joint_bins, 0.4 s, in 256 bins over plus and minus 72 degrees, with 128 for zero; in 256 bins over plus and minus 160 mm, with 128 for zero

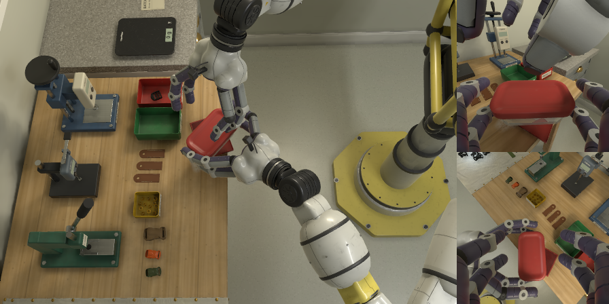R joints 111 -15 -81 41 -80 79 -89, 819 312 248, 25 41 -88, 85 -53 0, 118, tips 29 -72 234, 29 72 234, -29 72 234, -29 -71 234. L joints 58 68 -53 125 -127 36 -58, 796 304 114, 79 -52 -32, -55 -84 -1, 186, tips 29 106 235, 29 -106 235, -29 -85 238, -29 85 238. Torso joints 469. Camera 611 877 1340, 10 -39 -92, -99 -16 -4

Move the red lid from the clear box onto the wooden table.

128 128 128 127 128 129 128 149 128 128 128 128 128 128 128 128 128 128 128 128 129 127 127 127 132 128 124 235 128 128 128 128 128 128 128 128 128 128 128 128 128
